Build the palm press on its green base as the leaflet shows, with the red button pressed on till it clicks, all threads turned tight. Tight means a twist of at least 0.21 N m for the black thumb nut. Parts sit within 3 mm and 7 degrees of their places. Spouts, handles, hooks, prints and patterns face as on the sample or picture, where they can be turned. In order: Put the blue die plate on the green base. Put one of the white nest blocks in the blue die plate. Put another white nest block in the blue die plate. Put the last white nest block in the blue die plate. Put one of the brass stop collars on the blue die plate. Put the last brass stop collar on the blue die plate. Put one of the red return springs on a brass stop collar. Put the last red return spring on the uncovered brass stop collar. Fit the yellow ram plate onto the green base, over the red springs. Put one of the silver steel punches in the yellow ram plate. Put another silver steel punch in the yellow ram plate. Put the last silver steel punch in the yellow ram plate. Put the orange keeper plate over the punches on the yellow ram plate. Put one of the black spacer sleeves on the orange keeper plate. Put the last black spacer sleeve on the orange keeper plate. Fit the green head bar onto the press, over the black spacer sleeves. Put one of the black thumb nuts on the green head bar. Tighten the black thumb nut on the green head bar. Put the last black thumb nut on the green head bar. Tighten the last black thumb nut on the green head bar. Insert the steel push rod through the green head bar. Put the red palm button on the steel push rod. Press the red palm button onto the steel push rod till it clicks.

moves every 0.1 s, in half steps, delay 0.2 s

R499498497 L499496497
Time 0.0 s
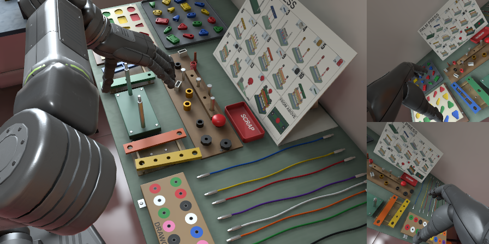C548 R481617383500600500596500528096t515488623i521606624m504606625r487607622l472604602e472569297 L452616491500600500404500472096t515512623i521394624m504394625r487393622l472396602e375621499

hold
Li501500500r500511501l500502501
Li502500500m501500500r500542494l502524507
L497498498m502500500r502564467l506554496
Li502500500r503553448l507562468
Lr502525453l504539454
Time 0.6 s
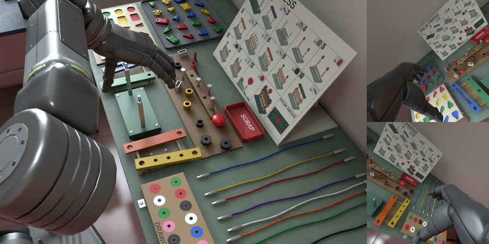C548 R481617382500600500596500528096t515488623i521606624m504606625r487607622l472604602e472569297 L453616491500600500404500472096t515512623i523395624m505394625r488435615l474421609e375621499

Ll502513462
Ll500499483
Li500502501r500500497l501500495
R500494490 L501506496500502500500t500494501i500509501m500506500l501500498
R502486480 L502518494500504500500t500489501i500514501m500512500
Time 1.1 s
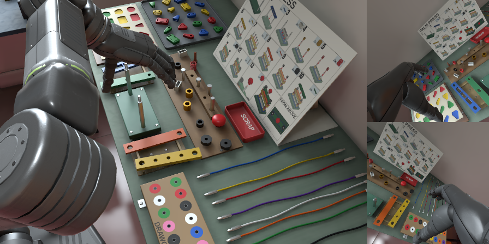C548 R481617383500600500596500528096t515488623i521606624m504606625r487607622l472604602e472569297 L452616491500600500404500472096t515512623i524395624m506394625r490460568l478461561e375621499

R510486458500496500500 L503532492500512500500t500488501i500512500m500512500l500500499
R520496433500492500500 L501542491501522498500t500487500i500510499m500512500
R526508413500488500500 L502550490501528498500t500487500i500511500m500512500
R527514405500486500500 L502550490500534500500t500487500i500512500m500512500
R530520401500486500500e469550393 L504550491500536500500t500488500i500506500m500512500
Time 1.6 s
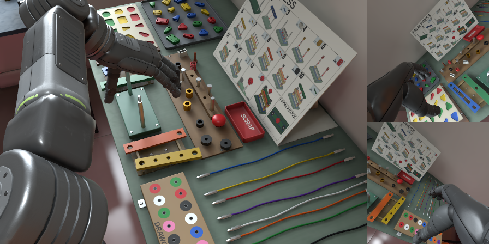C548 R485616369500600500594500533096t515488623i521606624m504606625r487607622l472604602e470574282 L453626490500600500401500486068t515495624i524414625m506411625r490460566l478461560e367622499

R528524403500486500500 L505550493500536500500t500496500i500505500m500505500
R526528406500486500500 L503552492500536500500t500497500i500503500m500505500
R529532406500486500500 L503554492500536500500t500501500i500501500m500501500
R528536410500488500500 L503552492500536500500t500492499i500504500m500505499r500499498l501500499
R525538418500490500500 L503552492500538500500t500498500i500501500m501501500r500499500l501500500
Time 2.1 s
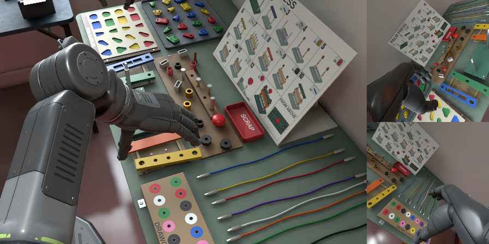C548 R493623344500600500589500545096t515488623i521606624m504606625r487607622l472604602e460591255 L455640488500600500402500520048t515485624i524423625m506422625r490460566l478461560e361623498

R516536438500492500500 L503550492501536498500t500493499i500504499m500504499r500500499l500500499
R509530462 L503550492500536500500t500502500i500499500m500499500r500500501l500500501
R504518483498498499500 L503552492500536500500
R501508496 L505554493500538500500
R498500499 L503554495500538500500
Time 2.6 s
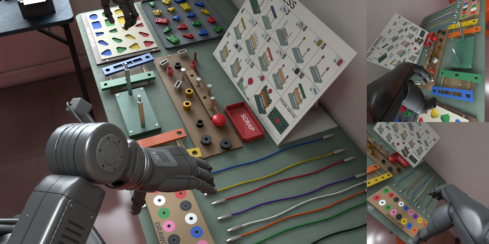C548 R497632330500600500586500551096t515488623i521606624m504606625r487607622l472604602e450601244 L456655486500600500415500552042t515482624i524424625m506424625r490460566l479461560e364631497

L503552492500536500500
L503552492500536500500
L502550494500536500500
L502550494500534500500
L502552494501532498500
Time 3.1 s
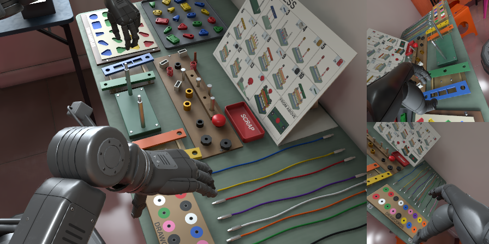C548 R497632330500600500586500551096t515488623i521606624m504606625r487607622l472604602e450601244 L457670485500600500438500578044t515483624i524424625m506423625r490460566l479461560e371641495

L502548494501524498500
L501538496502514501500
L499522497
L499508497
R498498499
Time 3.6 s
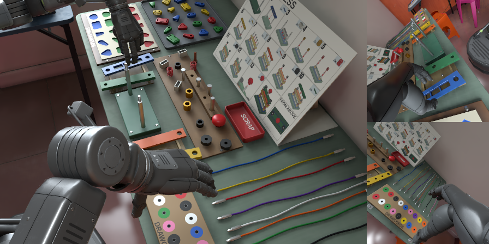C548 R497632330500600500586500551096t515488623i521606624m504606625r487607622l472604602e450601244 L458682484500600500453500588044t515483624i524424625m506423625r490460566l479461560e376646493

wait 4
R497496498 L498496499
L498494499
hold
hold
L498500499
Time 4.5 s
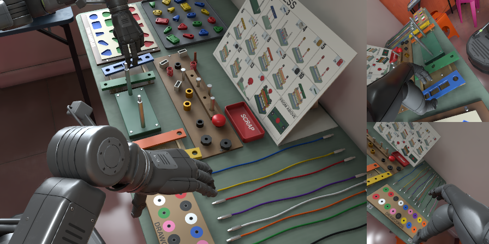C548 R497632330500600500586500551096t515488623i521606624m504606625r487607622l472604602e450601244 L458682484500600500453500588044t515483624i524424625m506423625r490460566l479461560e376646493

L498508499
L497518501
L496524499499502497500
L496522499
L497512501500500500500
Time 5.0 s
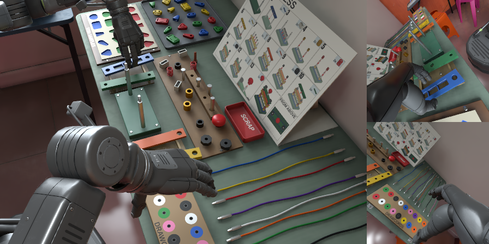C548 R497632330500600500586500551096t515488623i521606624m504606625r487607622l472604602e450601244 L457685484500600500454500589044t515483624i524424625m506423625r490460566l479461560e375647492

hold
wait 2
Lt500495500i500505500m500504500
hold
Li500505500m500504500
Lt500497500i500505500m500504500
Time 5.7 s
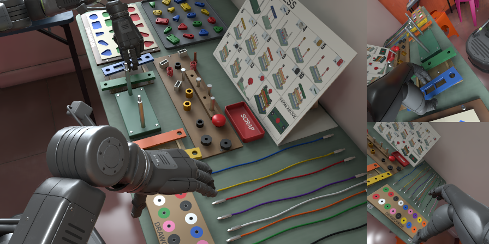C548 R497632330500600500586500551096t515488623i521606624m504606625r487607622l472604602e450601244 L457687484500600500454500589041t515481624i524426625m506425625r490460566l479461560e375648492

Lt500497500i500505500m500504500
Li500501500m500504500
Lt500502500m500501500
Lt501490499i499506499m500503499r500500499l500500498
Lt502480495i499511497m500508497r500500497l501500497
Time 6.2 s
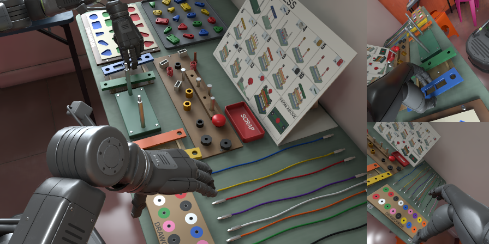C548 R497632330500600500586500551096t515488623i521606624m504606625r487607622l472604602e450601244 L457687484500600500454500589034t515479624i524430626m506430625r490460566l479461560e375648492

Lt503471491i498515496m500512496
L499488497m500512496r500500497l501499497
L499474497t502472492i498516496m499513496r500500497
L498452499t502473492l501500498
L498430499r500500497l500500498
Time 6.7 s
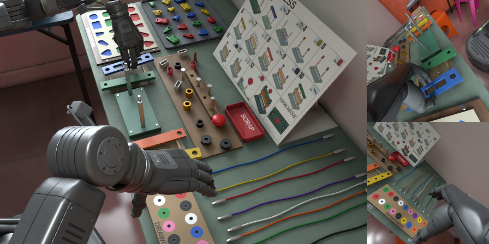C548 R497632330500600500586500551096t515488623i521606624m504606625r487607622l472604602e450601244 L457686484500600500454500589030t515476624i524431625m506431625r490460563l479460556e375647492

L501422496500496500500m500513495l500500498
L500430490500486500500
L501440484500476500500r500499497l500499498
L503452478500470500500
L506460470500466500500e477478508
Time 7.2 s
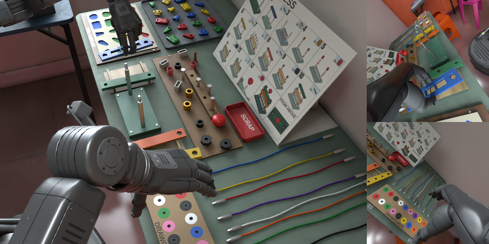C548 R497632330500600500586500551096t515488623i521606624m504606625r487607622l472604602e450601244 L457669482500600500447500585030t515477624i524432626m506431625r490460560l479460554e375642494

L505464465498464499500t503472491r500499499l500499498e478478507
L506466463498464499500
L507470459500464500500
L508474457500464500500r499499499
L508476457500464500500
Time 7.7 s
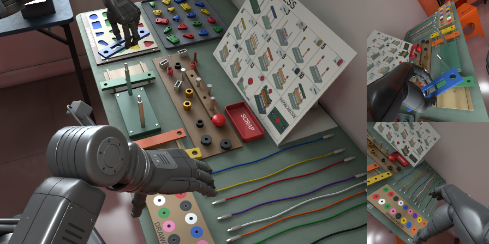C548 R497632330500600500586500551096t515488623i521606624m504606625r487607622l472604602e450601244 L459659474500600500423500564030t515477624i524432626m506431625r490459557l478459551e371637496

L508480457500464500500
L509482455498464499500
L510484454498464499500
L509486452500464500500
L509488452500464500500
